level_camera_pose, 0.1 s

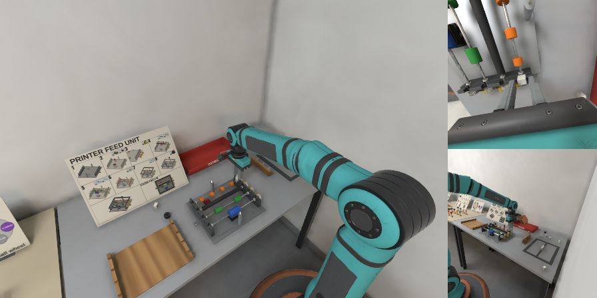R 56 712 726, 0 100 0, -58 0 82, 27. Camera 793, -1 61 79, 100 1 0
R514678432500600500442500582027

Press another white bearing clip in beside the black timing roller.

R514675436500600500433500575027
